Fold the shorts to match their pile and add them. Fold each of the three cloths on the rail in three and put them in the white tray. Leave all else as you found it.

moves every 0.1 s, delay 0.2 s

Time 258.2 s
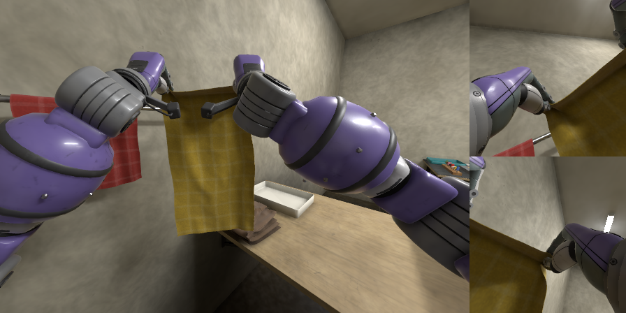C511 R504477361495519598500402519000t514545621i517555625m503552624r487549622e572531294 L458477360495519598500598481000t509456623i521454624m503447627r488453622e414548287 E500512

R492494504498507500500 L494494522498506499500e498491499
R492495504498507500500 L494495523498507500500
R491494503498506500500 L494495522499506500500
R491496504498505500500 L496496520499506500500
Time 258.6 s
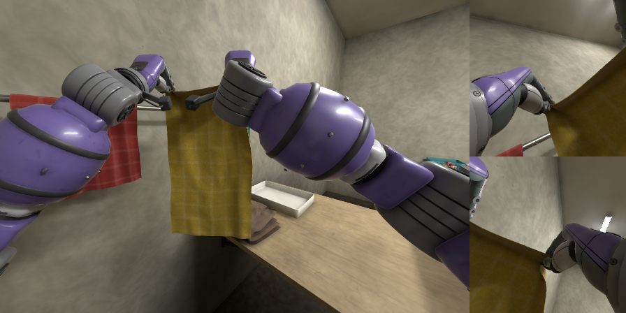C511 R502475363505522598502402522000t514545621i517555625m503552624r487549622e565526295 L455475369504522598499598478000t509456623i521454624m503447627r488453622e413546287 E500512

R493496503499504500500 L497496516499505500500
R495497502499503500500 L497497511499503500500
R497498500500502500500 L499499506499502500500
L500499502
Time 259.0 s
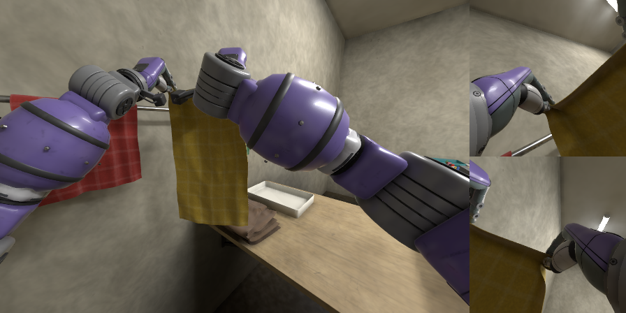C511 R499473364511524596503403524000t514545621i517555625m503552624r487549622e558523295 L454473377512524596497597476000t509456623i521454624m503447628r488453622e414541287 E500512

hold
hold
hold
B501500500
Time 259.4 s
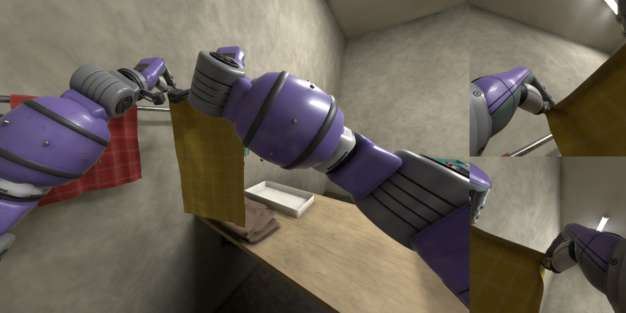C511 R498473364513524596503403524000t514545622i517555625m503552624r487549622e556522295 L454473378513524596497597476000t509456623i521454624m503447628r488453622e414540287 E500512

B506500497
B515499491
B525498485
B535498480
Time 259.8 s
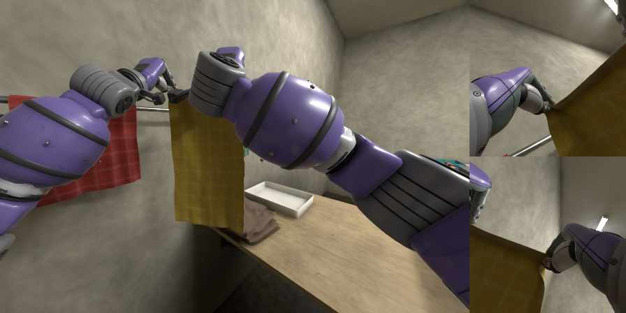C511 R498473364512524596503403523000t514545622i517555625m503552624r487549622e556523295 L454473378513524596497597476000t509456623i521454624m503447628r488453622e414540287 E500512

B543497476
B551496471
B555496468
B561496464
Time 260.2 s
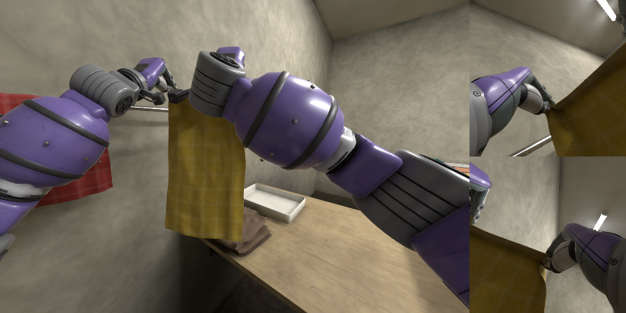C511 R498473364512524596503403523000t514545622i517555625m503552624r487549622e555522293 L454473378513524596497597476000t509456623i521454624m503447628r488453622e413540284 E500512

B565495462
B569494461
B569494460
B569494460
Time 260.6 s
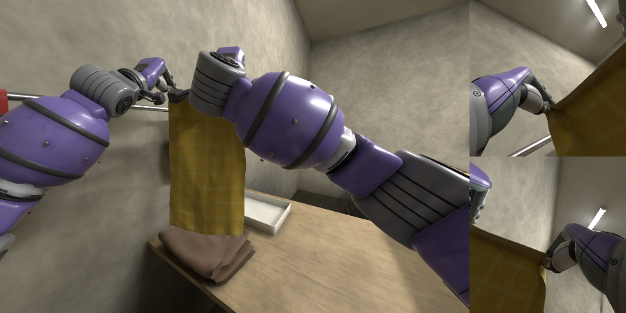C511 R498473364512524596503403523000t514545622i517555625m503552624r487549622e555522293 L454473378513524596497597476000t509456623i521454624m503447628r488453622e413540282 E500512

B569494460
B566495462
B563495463
B558496466
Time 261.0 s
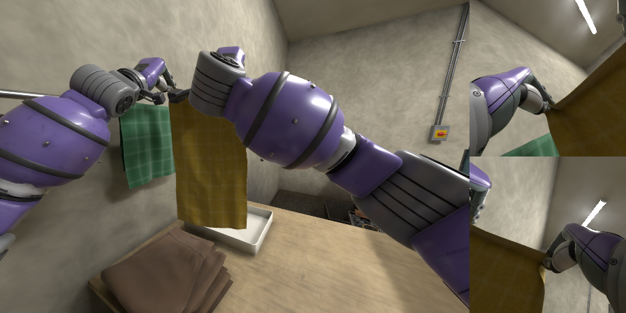C511 R498473364512524596503403524000t514545622i517555625m503552624r487549622e555522292 L454473378513524596497597476000t509456623i521455624m503447628r488453622e413540282 E500512

B550496471
B543497475
B536498479
B528499484
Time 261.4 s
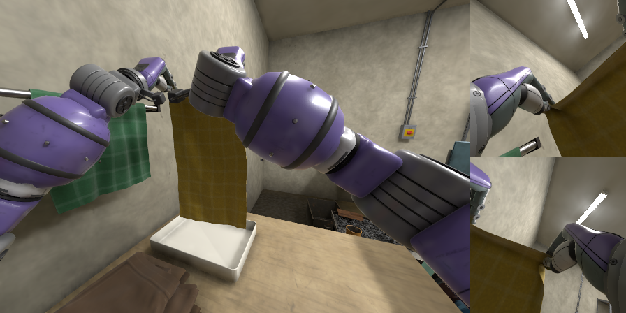C512 R498473364512524596503403524000t514545622i517555625m503552624r487549622e555522293 L454473378513525596497597476000t509456623i521455624m503446628r488453622e413540283 E500512

B518499489
R500499498 B508499495
hold
hold
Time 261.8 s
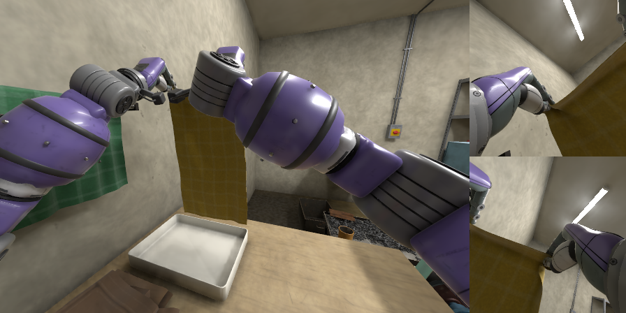C512 R498473364512524596503403524000t514545622i517555625m503552624r487549622e556522294 L454473378513525596497597476000t509456623i521455624m503446628r488453622e414540285 E500512

hold
hold
hold
hold
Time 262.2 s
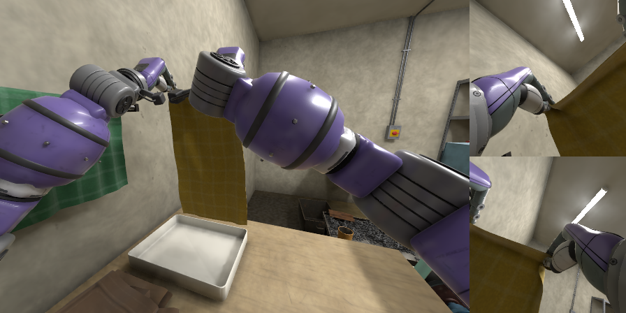C511 R498473364512524596503403524000t514545622i517555625m503552624r487549622e556522295 L454473378513524596497597476000t509456623i521455624m503446628r488453622e414540287 E500512

hold
hold
hold
hold
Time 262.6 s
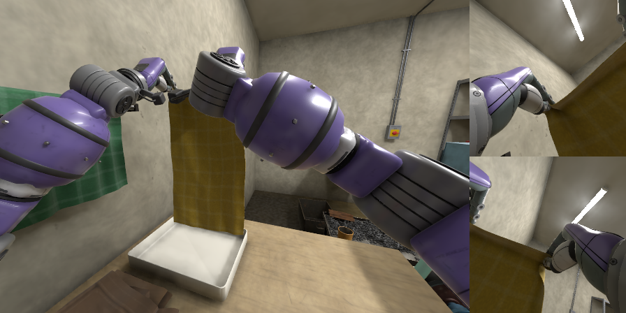C511 R498473364512524596503403524000t514545622i517555625m503552624r487549622e556522295 L454473378513524596497597476000t509456623i521455624m503446628r488453622e414540287 E500512

E504509
E514529
E525551
E528558
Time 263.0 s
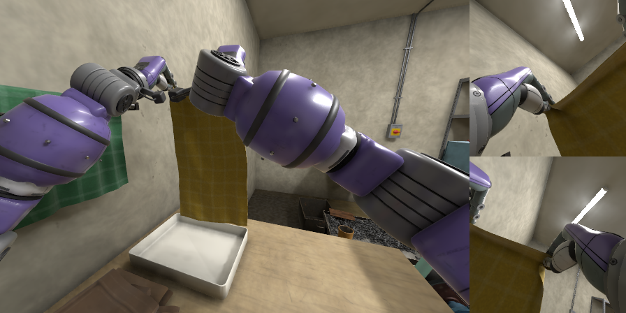C512 R499473364513524596503403524000t514545622i517555625m503552624r487549622e557522295 L455473378514524596497597476000t509456623i521455624m503446628r488453622e415540288 E500513

E521544
hold
hold
hold
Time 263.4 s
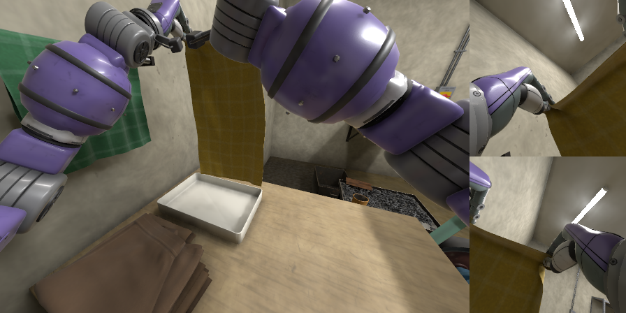C524 R513468364523524594506403523000t514545622i517555625m503552624r487549622e563517289 L471468383523524594494597476000t509456623i521455624m503446628r488453622e421535296 E506525

hold
hold
hold
hold
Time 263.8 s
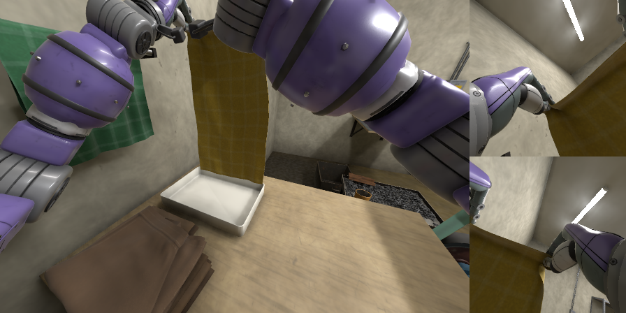C526 R514467364524524594506403523000t514545622i517555625m503552624r487549622e564517289 L472467383524524594494597476000t509456623i521455624m503446628r488453622e422535297 E507526

hold
hold
hold
hold
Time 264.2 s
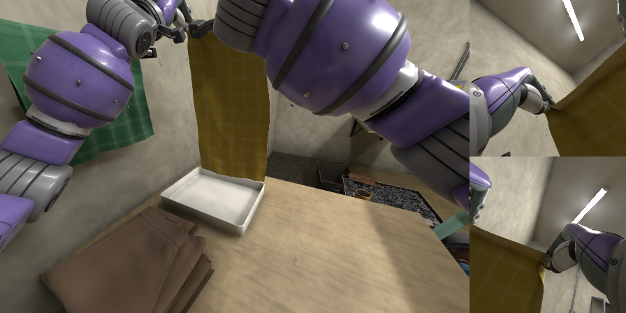C526 R514467364524524594506403523000t514545622i517555625m503552624r487549622e564517289 L472467383524524594494597476000t509456623i521455624m503446628r488453622e422535297 E507526

hold
hold
hold
hold
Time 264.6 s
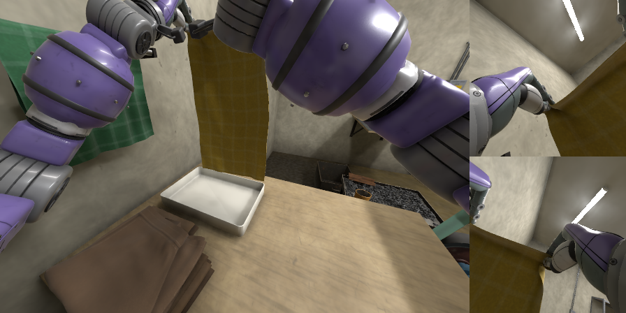C526 R514467364524524594506403523000t514545622i517555625m503552624r487549622e564517289 L472467383524524594494597476000t509456623i521455624m503446628r488453622e422535297 E507526

hold
hold
hold
hold
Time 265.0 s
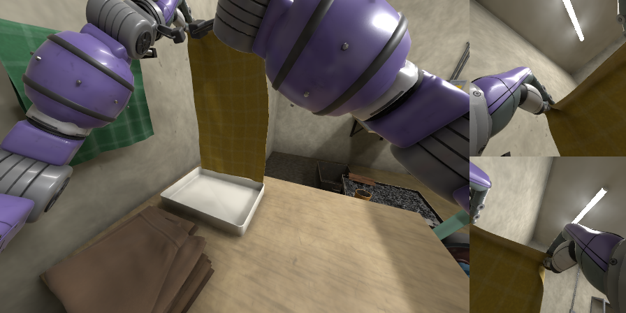C526 R514467364524524594506403523000t514545622i517555625m503552624r487549622e564517289 L472467383524524594494597476000t509456623i521455624m503446628r488453622e422535297 E507526

hold
hold
hold
hold
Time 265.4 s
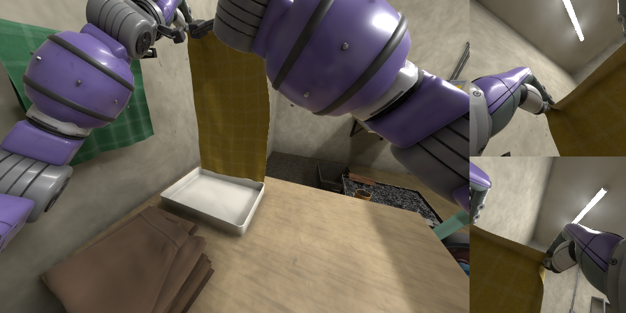C526 R514467364524524594506403523000t514545622i517555625m503552624r487549622e564517289 L472467383524524594494597476000t509456623i521455624m503446628r488453622e422535297 E507526

hold
hold
hold
hold
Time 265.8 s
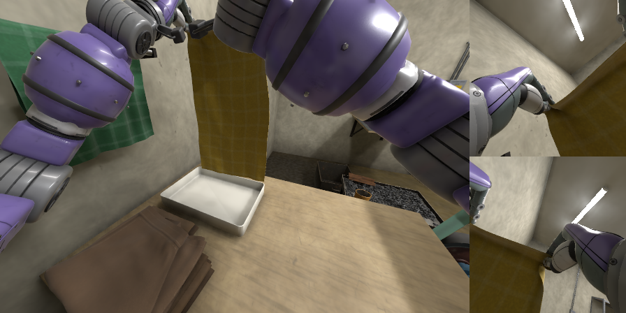C526 R514467364524524594506403523000t514545622i517555625m503552624r487549622e564517289 L472467383524524594494597476000t509456623i521455624m503446628r488453622e422535297 E507526

hold
hold
R499501503 L499501503
R497503507 L497502507
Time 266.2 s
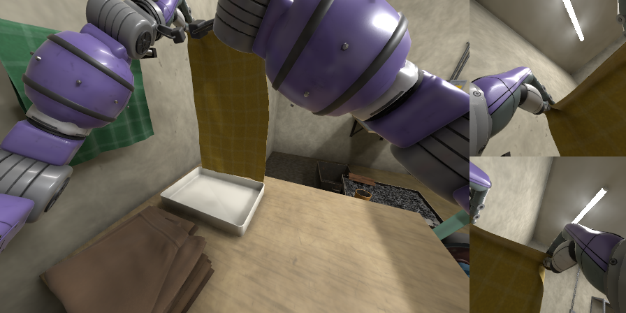C526 R514467364524524594506403523000t514545622i517555625m503552624r487549622e564517289 L472467383524524594494597476000t509456623i521455624m503446628r488453622e422535297 E507526

R495505511499500500500 L496504511499500500500
R494506513 L494505514
R494507514499500500500 L494505515
R495508514 L494507515499500500500
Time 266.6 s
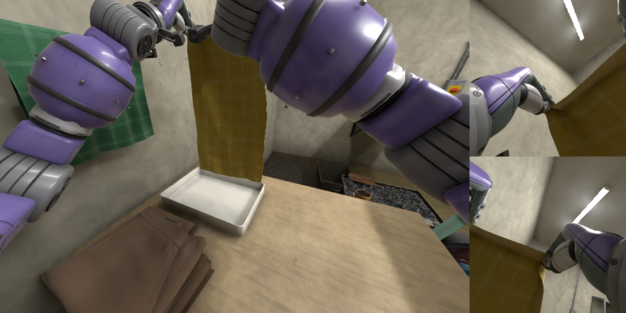C526 R513469367524525594506403524000t514545622i517555625m503552624r487549622e562517289 L471469386524525594494597476000t509456623i521455624m503446628r488453622e422535297 E507526

R495508514499500500500 L495508514
R495509514 L496508513499500501500
R495509513499499501500 L496508513
R496510512 L496508513499499500500
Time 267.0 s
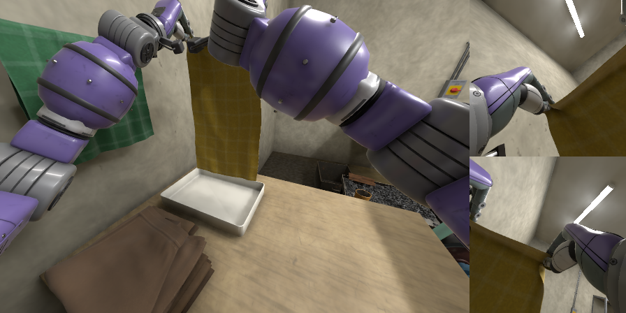C526 R511472373524526594506403525000t514545621i517555625m503552624r487549622e558519290 L468472393524526593494596475000t509456623i521455624m503446628r488453622e423534298 E507526

R497510511499500500500 L497509512
R498511510 L498510511499500500500
R499510509499500500500e499502500 L498510510
R500510509 L499510509499500500500
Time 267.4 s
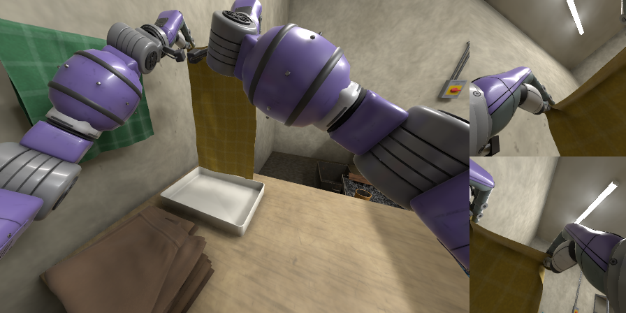C526 R509476378523527593507404527000t514545621i517555625m503552624r487549622e555521291 L467475398523528593493596473000t509456623i521455624m503446628r488453622e424534298 E507526

R501510508499500501500 L501511508
R502512507498500501500 L502511507499499501500
R502512506 L503511506
R503513506498500500500 L503512505498500500500
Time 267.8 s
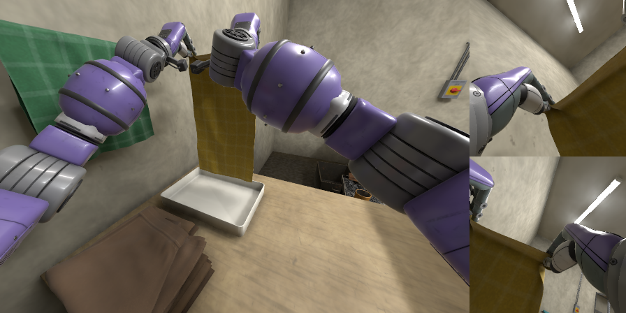C526 R509481382523529593507404528000t514545621i517555625m503552624r487549622e554522291 L467480402523529593493596472000t509456623i521455624m503446628r488453622e425536299 E507526

R503513506 L503513506
R503513505499500500500 L502513506498500500500
R502515505498500500500 L502514505
R502516505498500501500 L502516504499500501500
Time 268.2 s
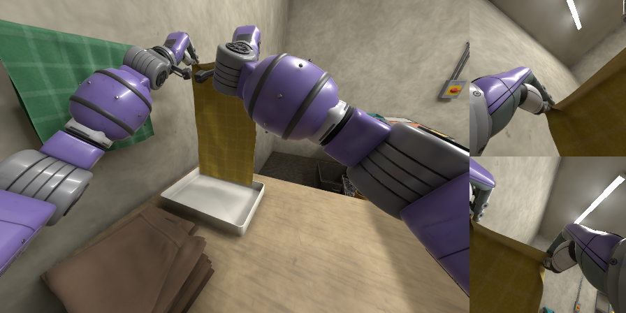C526 R510487385523531592507405530000t514545621i517555625m503552624r487549622e554525292 L468486404523531592493595470000t509456623i521455624m503446628r488453622e427538299 E507526

R502515504 L502515504499500501500
R502514504499500500500e504504500 L502514504498500500500
R502511503499500500500 L502512503
R501507501 L501509502
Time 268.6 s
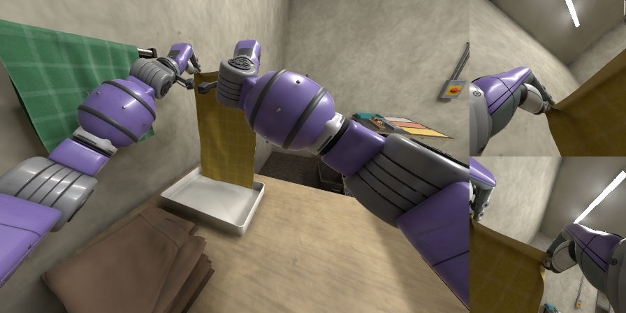C526 R511494387522533592508406532000t514545621i517555625m503552624r487549622e555529292 L469492406522533592492594468000t509456623i521455624m503446628r488453622e428541299 E507526

R500504500499500500500
hold
hold
R500500500
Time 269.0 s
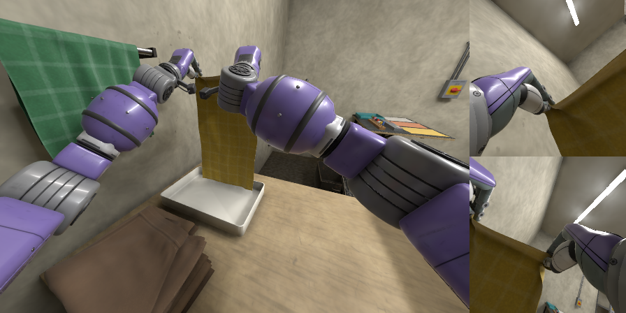C526 R511496387522534591508406533000t514545621i517555625m503552624r487549622e556529292 L469495407522534591492594467000t509456623i521455624m503446628r488453622e428543299 E507526

hold
hold
hold
hold
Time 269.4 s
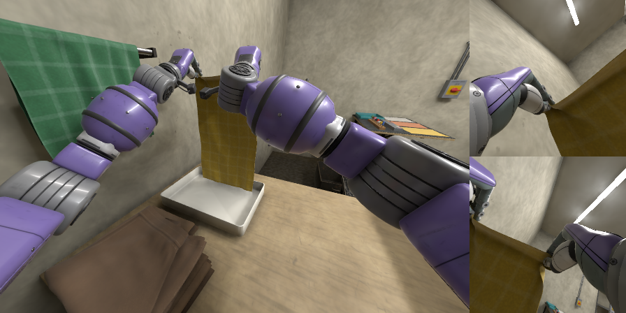C526 R511496387522534591508406533000t514545621i517555625m503552624r487549622e556529292 L469495407522534591492594467000t509456623i521455624m503446628r488453622e428543299 E507526

hold
hold
hold
hold
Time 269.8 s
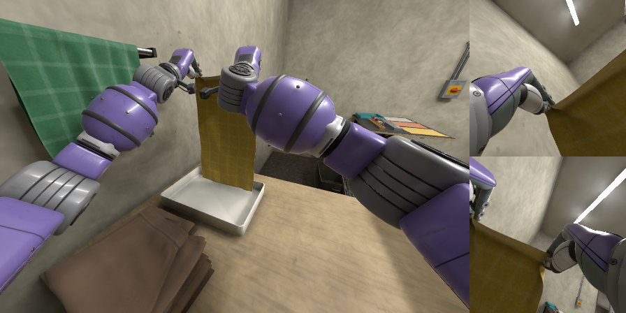C526 R511496387522534591508406533000t514545621i517555625m503552624r487549622e556529292 L469495407522534591492594467000t509456623i521455624m503446628r488453622e428543299 E507526

hold
hold
hold
R499503498 L499503498499500501500
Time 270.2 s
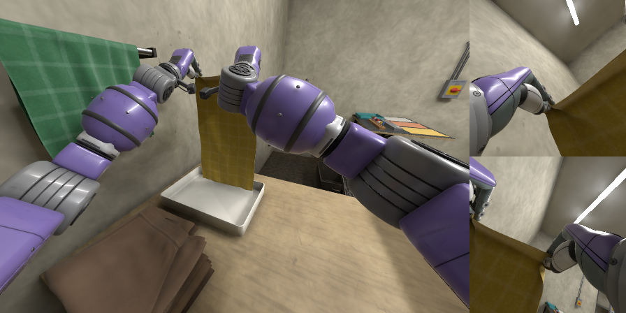C526 R511496387522534591508406533000t514545621i517555625m503552624r487549622e556529292 L469495407522534591492594467000t509456623i521455624m503446628r488453622e428543299 E507526

R498506496 L498506495
R497509493499500501500 L497509493
R496511491498500501500 L495511491499501500500
R495512490 L495512490498501500500
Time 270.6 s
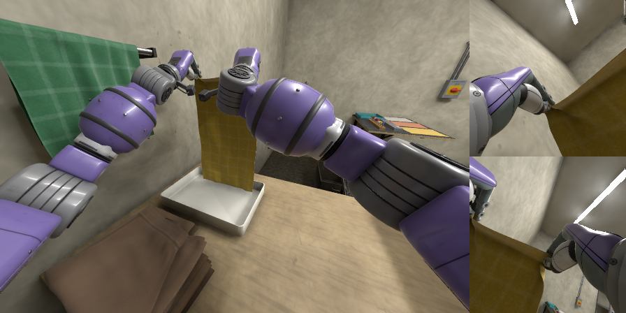C526 R511498386522534591508406533000t514545621i517555625m503552624r487549622e556530292 L469496405522535591492594466000t509456623i521455624m503446628r488453622e427544299 E507526

R495513489498501500500 L494513489498500500500e485509492
R495513489498500500500 L495513489498500501500
R495513488497500500500 L495514488498500501500
R495514488497500501500 L495514488497500501500
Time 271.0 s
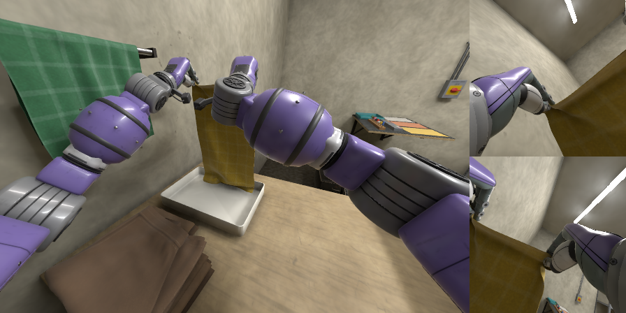C526 R509503381522537590509407536000t514545621i517555625m503552624r487549622e558534292 L466502401522537590491593464000t509456623i521455624m503446628r488453622e422548296 E507526

R494513489497500501500 L494513489497499501500
R494513489497499501500 L495513489497499501500
R494513489497499501500e502503500 L495513489497500500500
R495514489496500501500 L495513489497500500500
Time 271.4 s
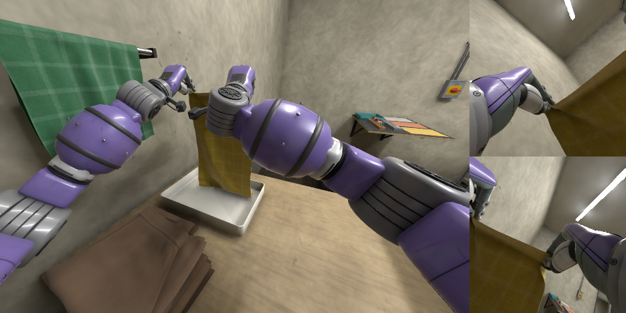C526 R506509377521540589509409539000t514545621i517555625m503552624r487549622e559537292 L464508396521541589490591461000t509456623i521455624m503446628r488453622e416552293 E507526

R495512489496500500500 L495513489496500501500
R495513488496500500500 L494513488496499501500
R495513489497500501500 L495513488497499501500
R494513489497499501500 L495513489497500501500
